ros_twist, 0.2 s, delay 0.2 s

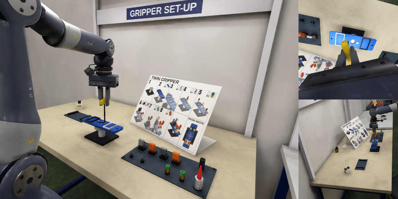R 423 92 170, 0 0 -100, -46 89 0, 15. Base. Camera -42 -423 373, 82 51 -26, 54 -84 5

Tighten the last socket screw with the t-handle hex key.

twist: {linear: {x: -0.002, y: -0.001, z: 0.004}, angular: {x: 0.00, y: 0.01, z: 1.68}}
gripper: {position: 0.000}
cmd_vel: {linear: {x: 0.000, y: 0.000}, angular: {z: 0.00}}
